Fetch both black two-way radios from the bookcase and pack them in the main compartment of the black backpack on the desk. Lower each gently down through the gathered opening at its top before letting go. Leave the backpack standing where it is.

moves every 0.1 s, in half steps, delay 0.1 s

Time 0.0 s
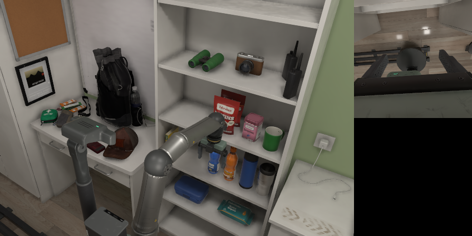C532 R547726522500600500585500447110e489670454

hold
R500498500
R500492500e500492500
R500484500e500482500
R500476500e500474500
R500470500e500468500
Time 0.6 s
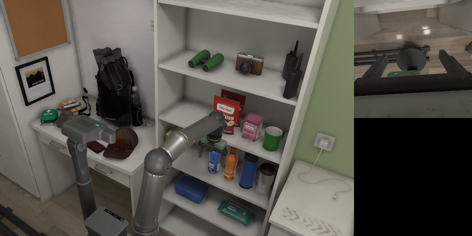C532 R547724522500600500585500447110e489668454

R500462500e500462500
R500456500e500460500
R500450500e500460500
R500452500e500460500
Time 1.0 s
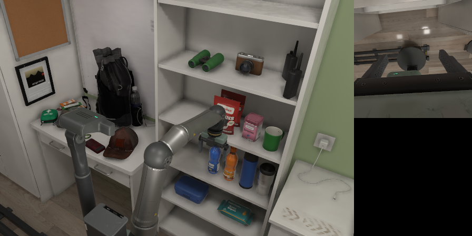C532 R547716522500600500585500447110e489660454

R500456500e500460500
R500460500e500460500
R500460500e500460500
R500462500e500460500
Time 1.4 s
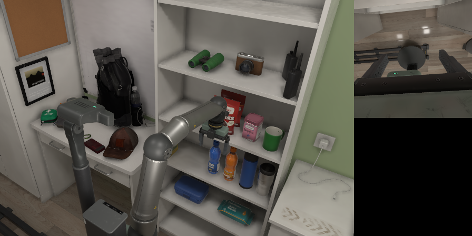C532 R547706522500600500585500447110e489651454

R500462500e500460500
R500462500e500460500
R500460500e500460500
R500460500e500460500
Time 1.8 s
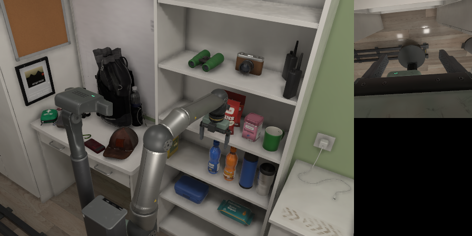C532 R547697522500600500585500447110e489642454

R500462500e500460500
R500460500e500460500
R500460500e500460500
R500460500e500460500
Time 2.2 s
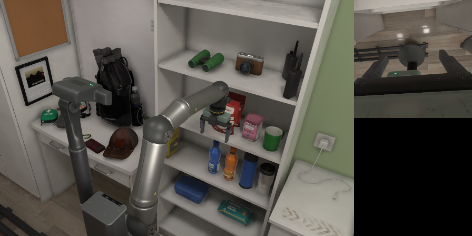C532 R547688522500600500585500447110e489633454

R500462500e500460500
R500460500e500460500
R500460500e500460500
R500462500e500460500
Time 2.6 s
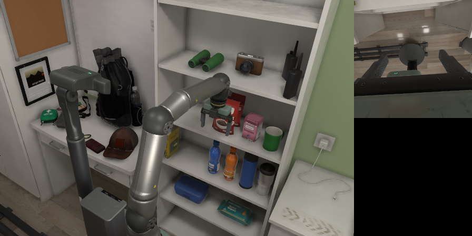C532 R547679522500600500585500447110e489624454

R500462500e500460500
R500458500e500460500
R500458500e500460500
R500460500e500460500
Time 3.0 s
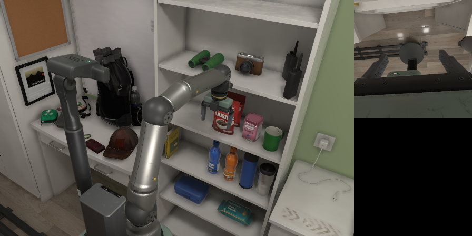C532 R547670522500600500585500447110e489616454

R500462500e500460500
R500462500e500460500
R500462500e500460500
R500460500e500460500
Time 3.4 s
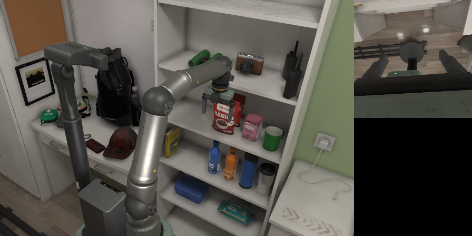C532 R547662522500600500585500447110e489607454

R500460500e500460500
R500460500e500460500
R500464500e500460500
R500470500e500460500
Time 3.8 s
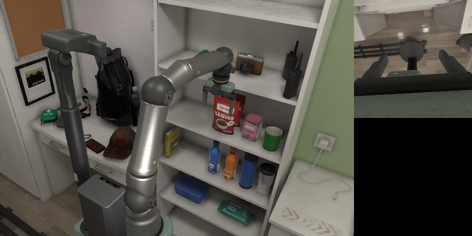C532 R547653522500600500585500447110e489598454

R500478500e500468500
R500486500e500482500
hold
hold
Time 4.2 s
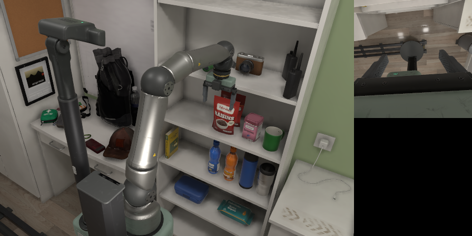C532 R547648522500600500585500447110e489591454

hold
hold
R514486495506502496500
R528472490514504491495
R541456482521506487500
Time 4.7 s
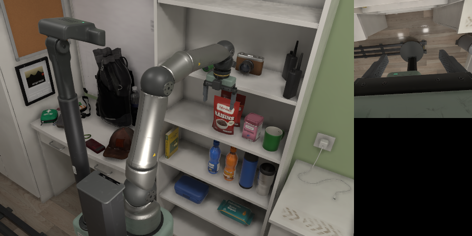C532 R548647522501600502584500446110e488591453

R551446479525508483492
R555442479527508481500
R555440479527508481497
R557440477527508479500
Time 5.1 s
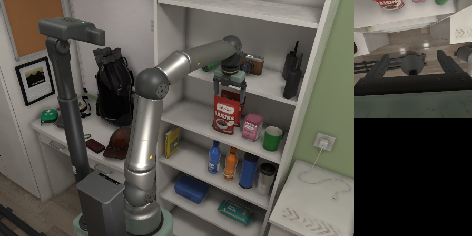C532 R559636518514597519581500442102e485589446

R557440477527510479497
R555440477527510479500
R557440477525508479497
R557438477525508477500
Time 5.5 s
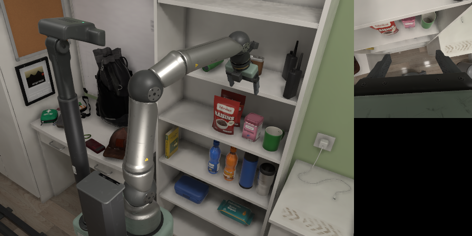C532 R571623513530588537577500436096e481589441

R557438477525508477497
R555438475525508477500
R555438475525510477496
R555438475525510477500
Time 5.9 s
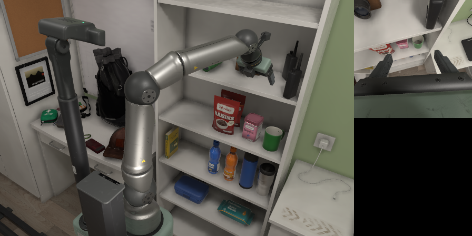C532 R584609508547573550573500432090e479588438

R553440475523508477500
R543450480519506481500
R531466486513504485500
R516482493
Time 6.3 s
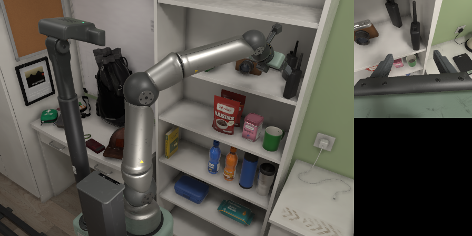C532 R595596502560555557569500427086e479588437

R504494498502502498500
R500500500
hold
R502502502500500498486
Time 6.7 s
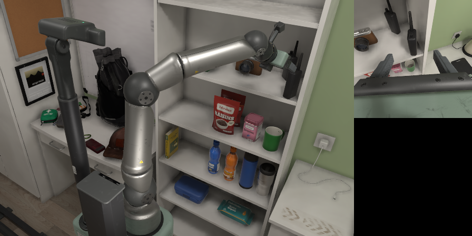C532 R597594502563552558568500426086e479588437

R511502511504500496500
R521504523508498492460
R538510538513498485469
R549510547517500481477
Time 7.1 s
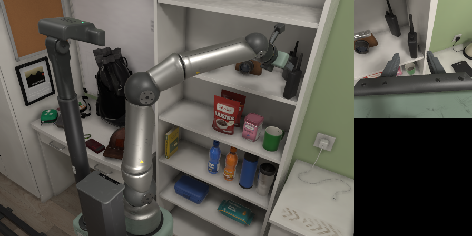C532 R600594504564548560568500427046e480589438

R551508551519500479500
R549506547517500481500
R540502534513500485500
R527498523509500489500
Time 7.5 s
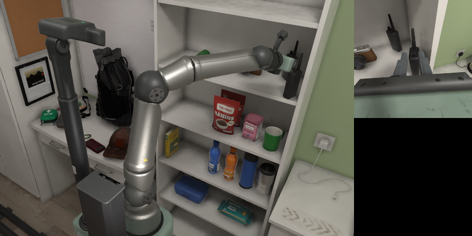C532 R610596515570530565568500427023e486589442

R513496511
hold
hold
hold
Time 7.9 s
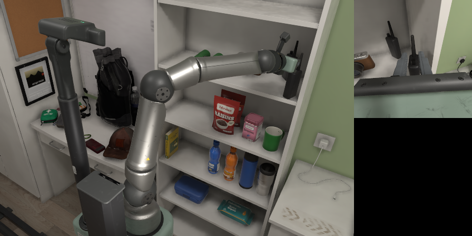C532 R614596518571524566568500427023e489590445

hold
R513500511
R525498523
R534500530500502500500
R534500532502502500500
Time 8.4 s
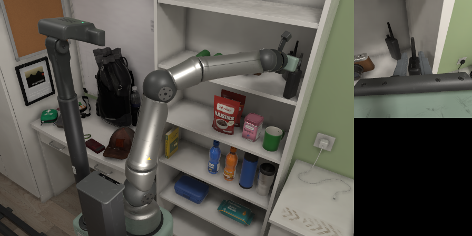C532 R617596521571524566568500427023e492591447

R532498530
R529500526
R525500521
R519500517
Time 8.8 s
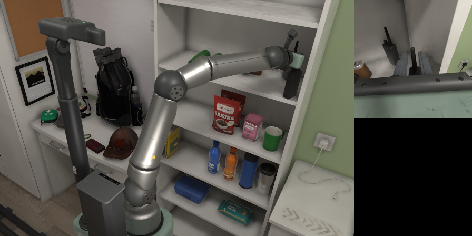C532 R624596527571524566568500426023e500593453

R511500509
hold
hold
R500500500500500500477
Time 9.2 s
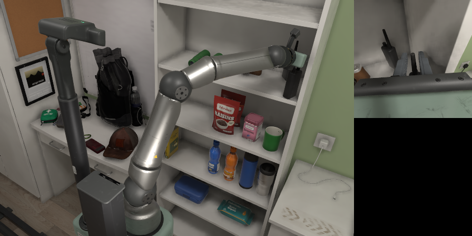C532 R626596529571524566568500426023e502595455

hold
hold
hold
R500498500
R500486500
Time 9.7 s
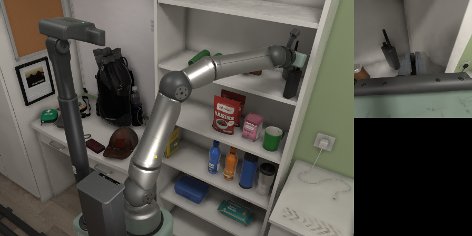C532 R626596529571524566568500426009e502595455

R500476500
R500480500
hold
hold
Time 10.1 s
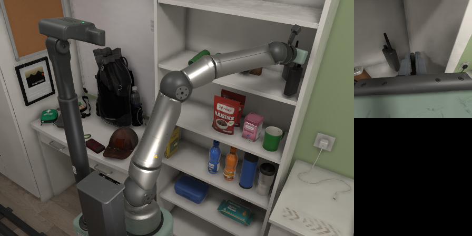C532 R627592529571524566568500426009e503595456

hold
hold
hold
R483498489500500500504
R465498478
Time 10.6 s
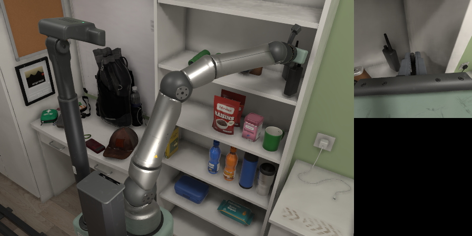C532 R627592530571524566568500426009e503595456

R440498463498500500500
R426500456
R413502453496498504500
R408508459492494508500
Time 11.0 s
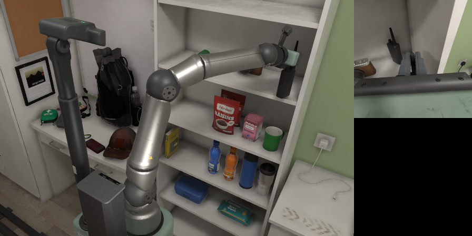C532 R615592522572524566568500426009e491590447

R409516477487490515500
R413524493481488521500
R420526500477486523500
R420526502475486521500
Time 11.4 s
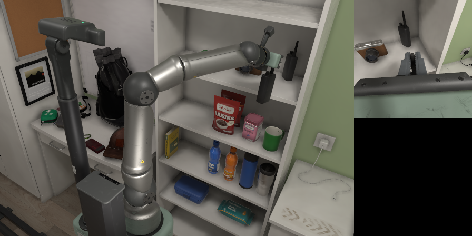C532 R595595516564537567572500431009e477588436

R420526502475486521500
R420526502475486521500
R422526502473486519500
R422524500473486519500
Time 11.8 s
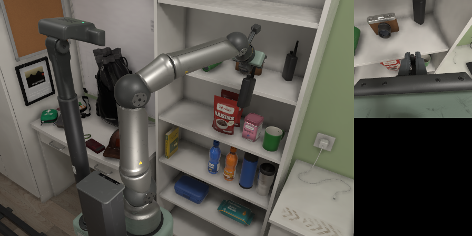C532 R577601517550558565579500439010e473588433

R436518499479488517500
R456514500485492511500
R478508501
R492502500498498502500
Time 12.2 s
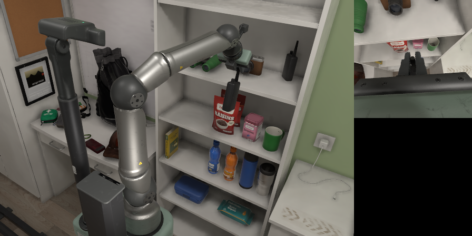C532 R563606517538572558584500446009e471588432

hold
hold
hold
B500504500
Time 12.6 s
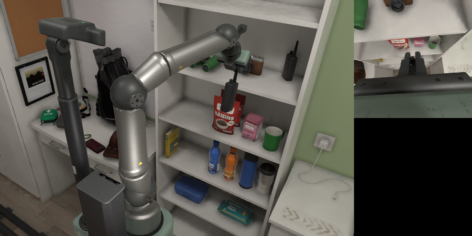C532 R562606517536573558585500447009e471588432

B500510500
R498498502498500500500 B500518500
B500525500
B500532500
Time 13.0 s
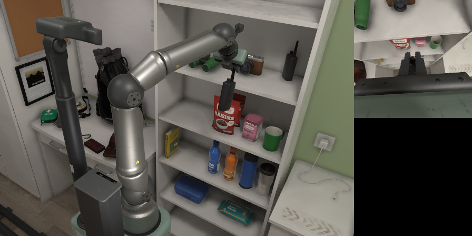C532 R559606519536573558585500447009e467588434

B500538500
B500544501
B500549501
B500554500
